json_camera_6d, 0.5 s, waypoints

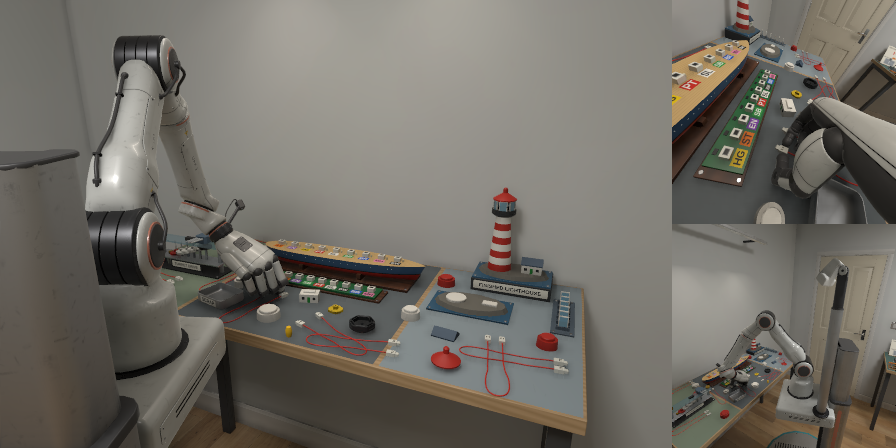R -178 183 1252, 20 85 49, 80 15 -58, 4, tips 24 48 155, 25 86 157, 9 61 105, -14 57 94, -30 55 84. Base. Camera 534, -2 -96 -29
{"arm": {"position": [-0.178, 0.183, 1.252], "rotation": [0.563, -0.506, 0.653, 0.803, 0.148, -0.577], "gripper": 0.004, "thumb": [0.024, 0.048, 0.155], "index": [0.025, 0.086, 0.157], "middle": [0.009, 0.061, 0.105], "ring": [-0.014, 0.057, 0.094], "little": [-0.030, 0.055, 0.084]}, "base": [0.000, 0.000, 0.000]}

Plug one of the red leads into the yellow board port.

{"arm": {"position": [-0.178, 0.184, 1.252], "rotation": [0.563, -0.506, 0.653, 0.803, 0.151, -0.576], "gripper": 0.000, "thumb": [0.024, 0.054, 0.155], "index": [0.026, 0.078, 0.157], "middle": [0.009, 0.062, 0.105], "ring": [-0.014, 0.057, 0.094], "little": [-0.030, 0.056, 0.084]}, "base": [0.000, 0.000, 0.000]}
